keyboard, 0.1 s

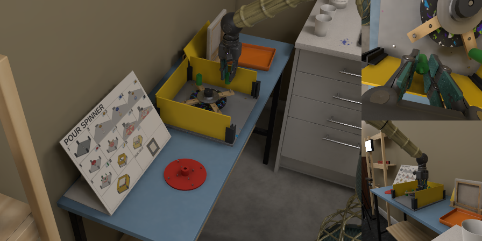R 187 1068 1565, 0 100 0, -91 0 42, 20. Base. Camera 1173, 0 64 77, 100 1 0

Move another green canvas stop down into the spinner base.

> a1 f15 w3 x20
